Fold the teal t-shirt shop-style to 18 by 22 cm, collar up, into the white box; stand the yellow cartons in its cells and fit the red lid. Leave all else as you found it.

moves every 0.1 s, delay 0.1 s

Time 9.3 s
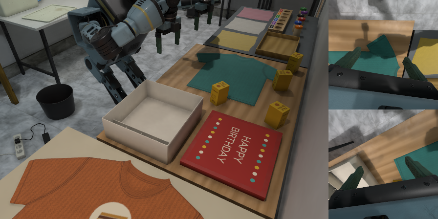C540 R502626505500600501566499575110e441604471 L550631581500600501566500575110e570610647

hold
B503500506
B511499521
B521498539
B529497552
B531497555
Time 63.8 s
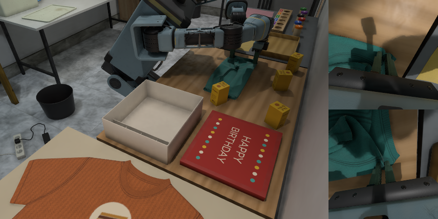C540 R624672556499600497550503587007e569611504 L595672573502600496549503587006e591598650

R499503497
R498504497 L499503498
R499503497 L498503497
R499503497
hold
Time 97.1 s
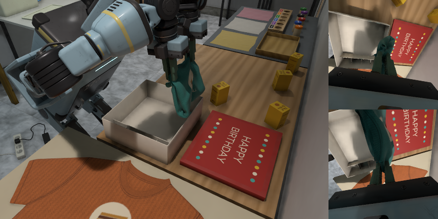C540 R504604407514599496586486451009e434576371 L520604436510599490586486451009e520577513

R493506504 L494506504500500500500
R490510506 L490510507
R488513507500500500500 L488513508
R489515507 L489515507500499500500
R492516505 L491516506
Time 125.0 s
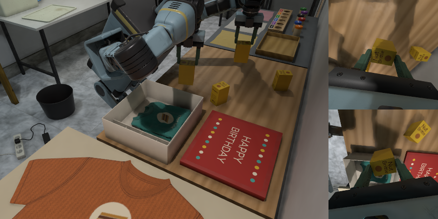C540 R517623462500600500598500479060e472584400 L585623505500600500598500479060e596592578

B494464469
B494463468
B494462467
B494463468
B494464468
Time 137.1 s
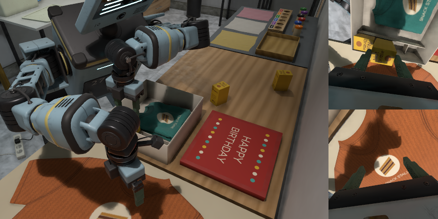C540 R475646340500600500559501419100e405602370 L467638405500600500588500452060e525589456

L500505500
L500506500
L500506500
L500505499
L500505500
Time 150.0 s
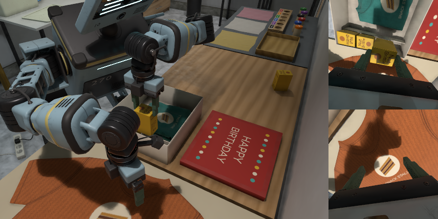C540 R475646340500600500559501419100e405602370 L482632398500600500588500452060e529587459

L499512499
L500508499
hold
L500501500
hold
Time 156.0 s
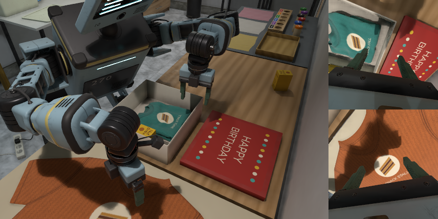C540 R475646340500600500559501419100e405602370 L530640428500600500593500463078e562595498

L539500524500497500500
L540500524500497500500
L541500525500497500500e507504533
L542500525500497500500
L542500524500497500500
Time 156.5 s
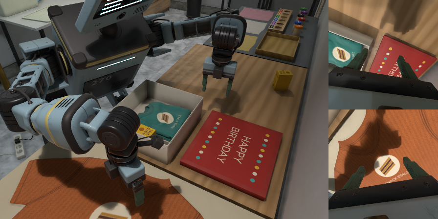C540 R475646340500600501559501419100e405602370 L552640442500600500595500468078e567599517

L542501524500497499500
L542501525500497499500
L542500525500497500500e500504526
L542500525500497500500
L541500524500497499500
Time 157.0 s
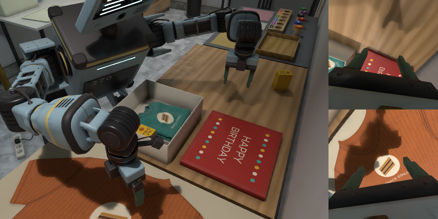C540 R475646340500600501559501419100e405603370 L574641456500600500596500474078e568602531

L541501524500497499500
L541501524500497500500
L540500523500496500500
L539500523e499500508
L538501522500497499500e499498506
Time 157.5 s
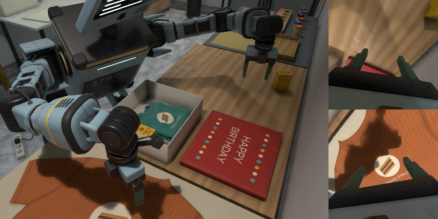C540 R475646340500600501559501419100e405603370 L596641469499600500598501479078e567605538

L537501522500497499500
L536501522500497499500
L534501520500497500500
L533501519500497500500
L532501518500498499500
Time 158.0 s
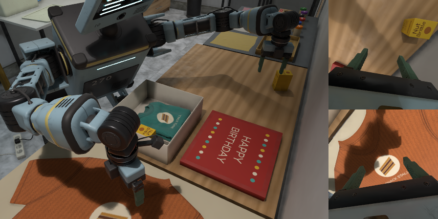C540 R475646340500600500559501419100e405603370 L615641481499600500599501485078e567605538

L530501517500498499500
L528501517500498499500
L528504517500498499500e501497490
L527507516500497499500e501497488
L522508513e502497486
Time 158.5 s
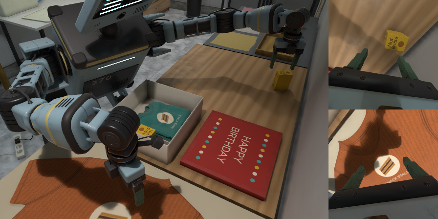C540 R475646340500600500559500419100e405602370 L631643490500600500599500489078e568604532

L517508510
L509503505
L503501502
hold
L500500500500499500500
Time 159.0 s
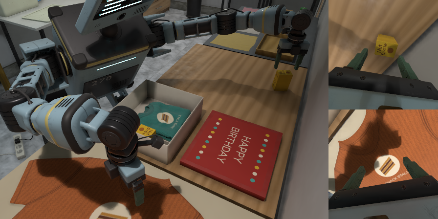C540 R475646340500600500559501419100e405603370 L635645493500600500599500489078e568604529

hold
hold
L501502501
L503505503
L504508505500499500500
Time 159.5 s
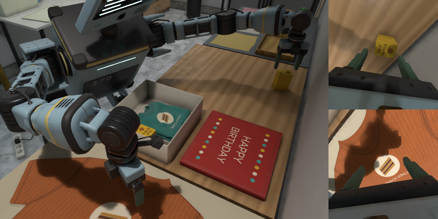C540 R475646340500600501559501419100e405603370 L636646494500600500600500490078e568605529

L503508505
L502508503
L501508501
L501509501
L500508501
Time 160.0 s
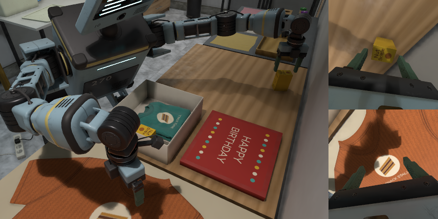C540 R475646340500600501559501419100e405603370 L637651495500600500600500491078e568607530

L500506501
L500504500
hold
hold
L500500500500500500497
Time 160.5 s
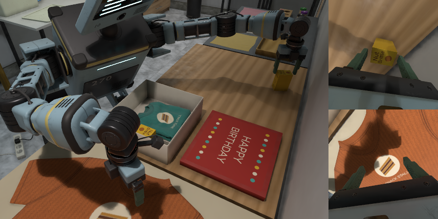C540 R475646340500600501559501419100e405603370 L637653496500600500600500491078e568607530

hold
L500500500500500500497
hold
L500500500500500500497
hold
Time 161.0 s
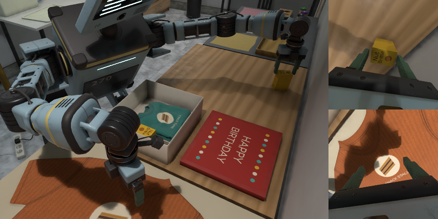C540 R475646340500600500559501419100e405603370 L637653496500600500600500491069e568607530

L500500500500500500497
hold
L500500500500500500497
hold
L500500500500500500497
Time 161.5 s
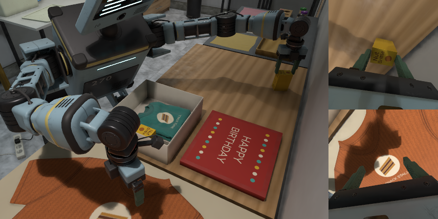C540 R475646340500600500559501419100e405603370 L637653496500600500600500491063e568608530

hold
L500500500500500500497
hold
L500500500500500500497
L500500500500500500497
L500500500500500500497
L500500500500500500497
hold
L500500500500500500497
L500497500
L499494499
L498489499
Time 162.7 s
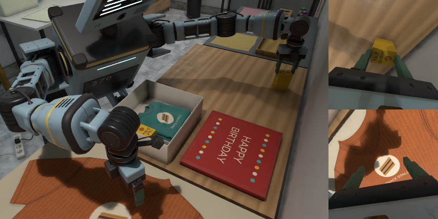C540 R475646340500600501559501419100e405603370 L637651495500600500600500491060e568607530

L497485499
L496482499
L494481497
L488479494500501500500
L480476489500502500500
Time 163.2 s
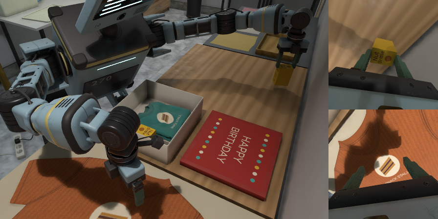C540 R475646340500600501559501419100e405603370 L633642494500600500600500491060e568604531

L470474483500503500500
L461474478500503500500e497493515
L457477475500503500500e498492510
L456481473500504501500
L459488474500504501500
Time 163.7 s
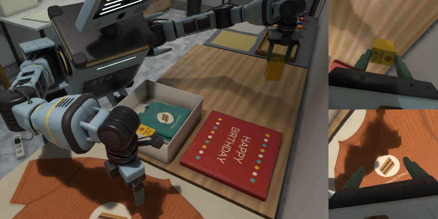C540 R475646340500600501559501419100e405603370 L614629482501600500599499485060e567601537

L461491473500504501500
L461494473500504501500
L461494473500504501500
L460495472500504501500e500493490
L460495471500504501500e500492486
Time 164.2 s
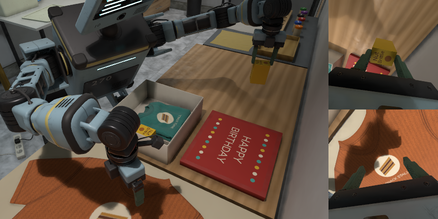C540 R475646340500600501559501419100e405602370 L593626467500600500597500478060e567599534

L460495471500504500500e500492483
L460497471500504500500e500494481
L460497470500504501500e499493479
L461498471500504501500e498491477
L462498472500504500500e497491476
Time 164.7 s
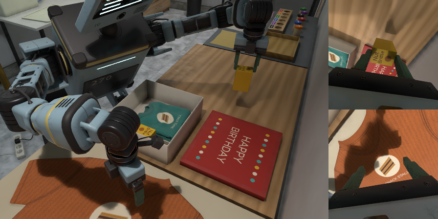C540 R475646340500600501559501419100e405602370 L571624451500600500596500470060e566595523

L462499472500504500500e496491474
L462499472500503500500
L462499472500503500500
L461500471500504501500
L461500471500504501500
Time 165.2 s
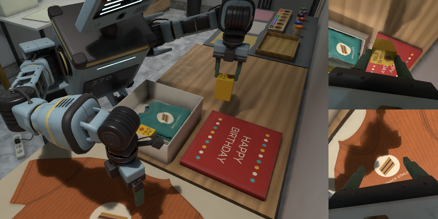C540 R475646340500600500559501419100e405602370 L550623435500600500593500464060e563591508

L461500470500503500500e488492467
L461500471500503500500e486491468
L461500471500504500500e484492467
L463500472500503500500e483494468
L464500472500503500500e481494469
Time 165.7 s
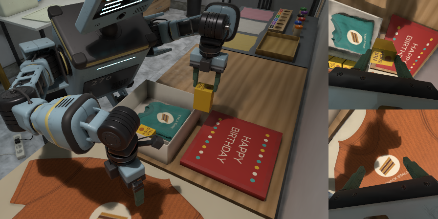C540 R475646340500600500559501419100e405602370 L529624419500600501591500458060e555587489

L466499474499503500500e480494470
L469499476499502500500e481497473
L471500477500502500500e480498474
L473501477500502500500e479497476
L475500477
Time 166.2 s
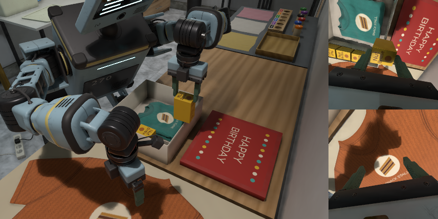C540 R475646340500600500559501419100e405602370 L512624405500600501589500454060e544585474

L476500479499501500500
L476502480500502500500
L478503480
L481503482500501500500
L486503487
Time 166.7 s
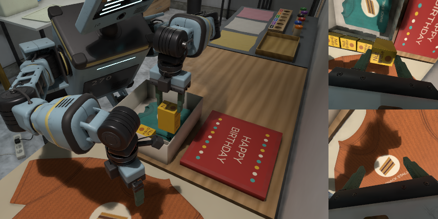C540 R475646340500600501559501419100e405602370 L500625394501600501588500452060e533585462

L490504490
L494507493e494500496
L496509495
L497512497
L498515497
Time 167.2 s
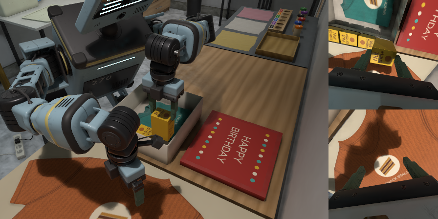C540 R475646340500600500559501419100e405602370 L497629391501600501588500452060e529587459

L499516497
L499515498
L499512498
L500507499
L500504500
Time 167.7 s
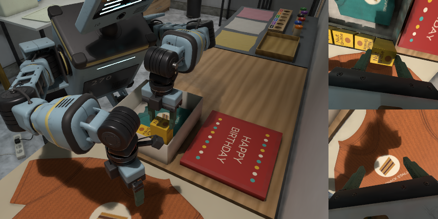C540 R475646340500600501559501419100e405602370 L496636390501600500588500452060e530591458

hold
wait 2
L500500499
L500501499499501501500
L500503498
L500504498
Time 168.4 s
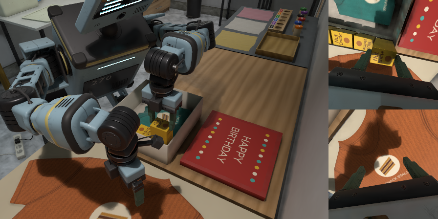C540 R475646340500600501559501419100e405602370 L496637389500600500587500451060e531591458

L500505498
L500505499
L500505500
L500506500
L500506500
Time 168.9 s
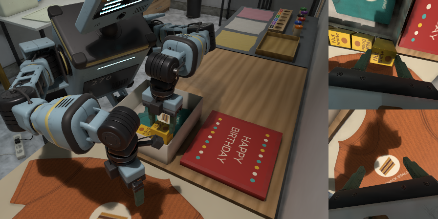C540 R475646340500600500559501419100e405602370 L496640389500600499587500451060e531593458

L500506500
L500505500
L500505500
L500505500
L500506500e500499500
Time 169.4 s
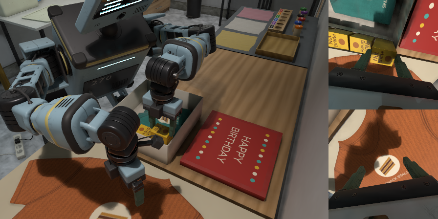C540 R475646340500600501559501419100e405602370 L496643389500600500587500451060e532595458

L500506500
L500505500
L500505500
L500505500
L500505500
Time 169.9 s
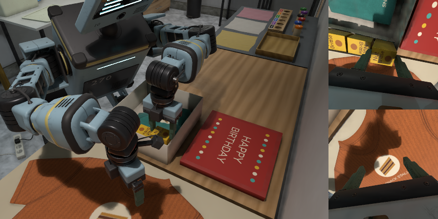C540 R475646340500600501559501419100e405602370 L496646389500600500587500451060e532595458

L500504500
L500503500
L500502500
hold
hold
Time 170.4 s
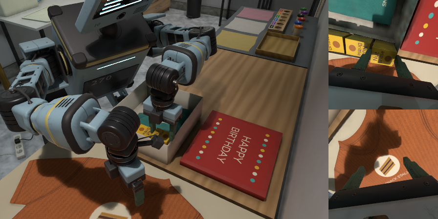C540 R475646340500600501559501419100e405602370 L496648389500600500587500451060e532596458

hold
L500500500500500500508
hold
hold
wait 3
L500494500
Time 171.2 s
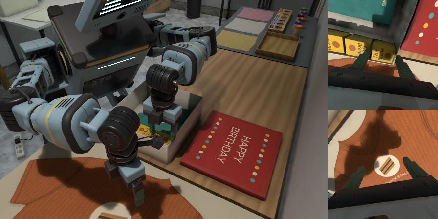C540 R475646340500600501559501419100e405602370 L496648389500600500587500451068e532596458

L501488500500500500503
L502485501
L504486501500501500503
L510490501501502500500
L517495501500504500506
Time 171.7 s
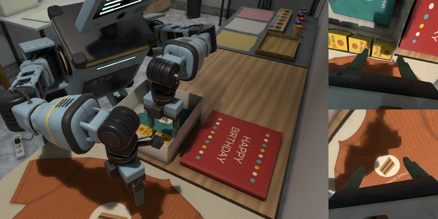C540 R475646340500600500559501419100e405602370 L498642389500600500587500450074e532594459

L525499501500505500500
L531499501500507500505e511500508
L533499501500508500500e512500510
L534499502500508499504e511501508
L535501502500508499500e512503510
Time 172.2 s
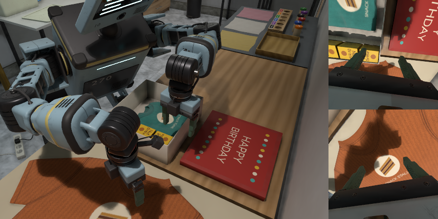C540 R475646340500600500559501419100e405602370 L513641390500600500580500440089e538594463

L534503502500508500504e511503509
L537504502500509500500
L539505502499509500504
L539506502499509500500
L538506502500509500500
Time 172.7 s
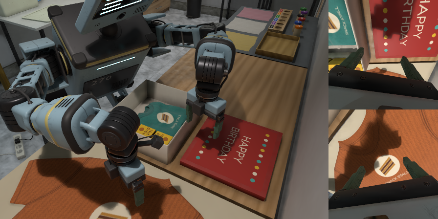C540 R475646340500600501559501419100e405602370 L533643391500600500569500428097e545597468

L534506501500508500500
L529505501500507499503
L522504501500505499500
L514503501500503500500
hold
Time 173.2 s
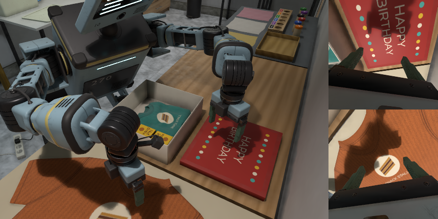C540 R475646340500600500559501419100e405602370 L548646392500600500560500420100e546600469

L502500500
hold
hold
B500500501
B501498508
B503494522
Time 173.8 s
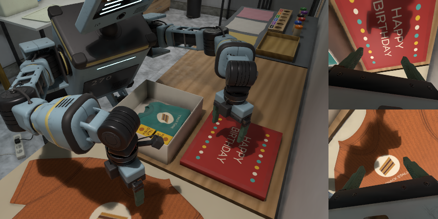C540 R475646340500600500559501419100e406602370 L550646393500600500559500419100e547600470

B505489538
B506485552
B507482562
B508480568
B509479570
